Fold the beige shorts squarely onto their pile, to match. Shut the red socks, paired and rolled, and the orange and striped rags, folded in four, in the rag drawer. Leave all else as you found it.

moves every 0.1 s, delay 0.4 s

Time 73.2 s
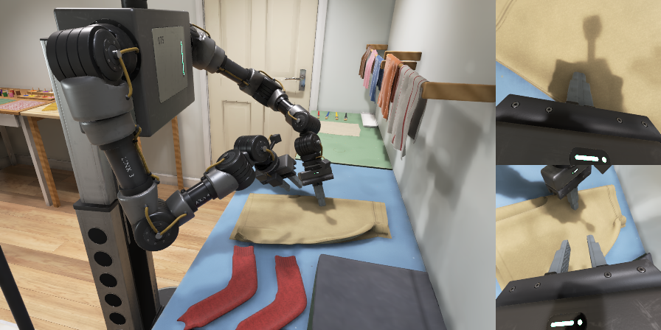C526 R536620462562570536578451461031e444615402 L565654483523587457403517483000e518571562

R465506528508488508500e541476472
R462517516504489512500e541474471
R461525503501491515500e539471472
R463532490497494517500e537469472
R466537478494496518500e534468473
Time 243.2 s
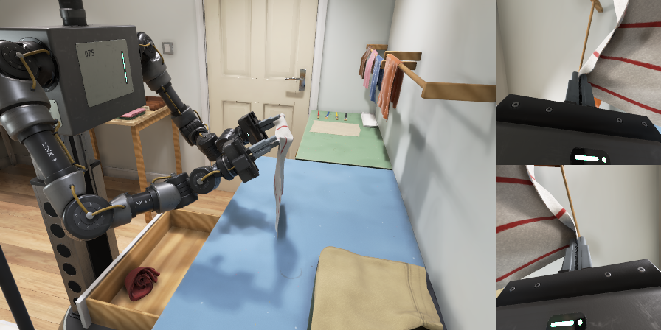C526 R517575439587451506451414510002e406609398 L523576489578451461549586490002e440616571

R480502513501494509500e492498488 L471502515501495510500
R483502511501495509500e493498491 L473501513501495508500
R485502510501496508500 L476501511501496507500
R487501509501496506500 L480501509501496506500
R492501506501497504500 L488501506501498504500
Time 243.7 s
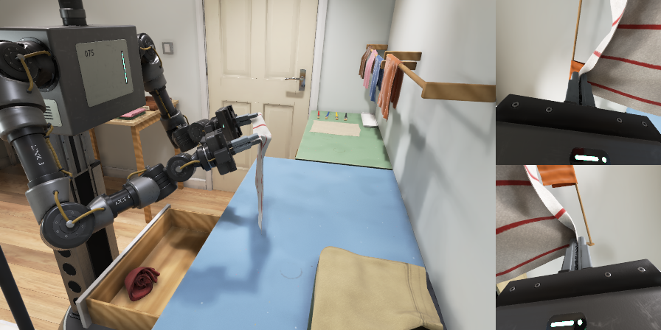C526 R506577446594468514467405503002e398610392 L506577498589469468532595498002e425622574

R497501502
hold
hold
hold
hold
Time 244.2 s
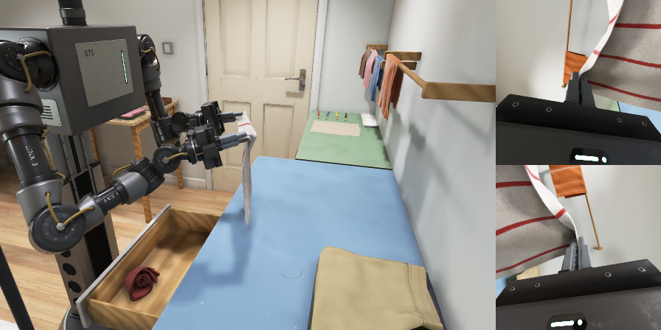C526 R498578451596479521479402499002e395610388 L495578503594480474521598501002e412625570

hold
R500499500 L499499500
hold
hold
hold
